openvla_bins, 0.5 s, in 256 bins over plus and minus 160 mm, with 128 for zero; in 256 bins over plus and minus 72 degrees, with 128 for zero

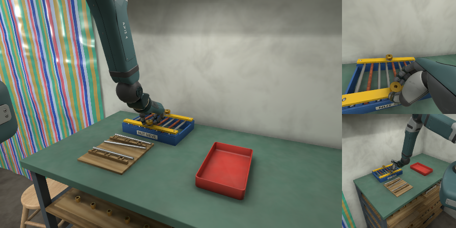R -85 29 830, -27 61 74, 88 -15 45, 25, tips 15 25 124, 24 65 126, 7 66 125. Base. Camera 393, 0 -93 -36

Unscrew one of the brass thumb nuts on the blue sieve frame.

128 127 129 110 113 108 19 129 141 123 127 120 126 128 121 125 128 128 128
